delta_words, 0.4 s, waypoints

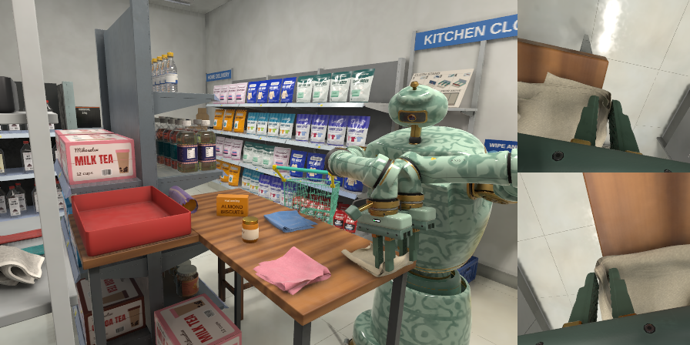R 295 345 662, 8 99 -11, -58 13 80, 15. L 375 347 715, 4 99 -14, 58 -14 -81, 15. Base. Camera 374, 0 20 98, 100 -2 0

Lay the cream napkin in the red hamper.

R left 2 up 22 away 1 open 3 L right 3 up 22 near 6 tipaway 2 tipleft 1 open 6 B500500500
